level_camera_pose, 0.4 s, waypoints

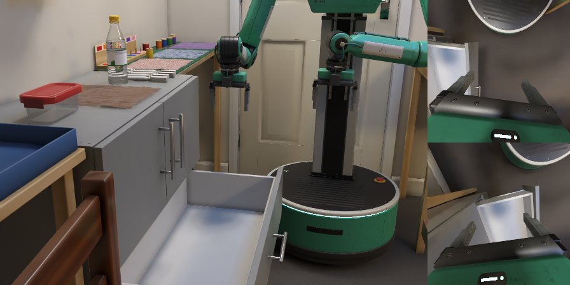R 54 429 1672, 0 100 0, 96 0 -28, 110. L 395 403 1569, 0 100 0, 96 0 -28, 110. Base. Camera 1127, 0 32 95, 100 0 0
R514607668500600500596500472110 L599601642500600500596500472110 B500500500

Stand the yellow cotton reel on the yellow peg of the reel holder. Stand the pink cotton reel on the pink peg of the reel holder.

R513583668 L599576642
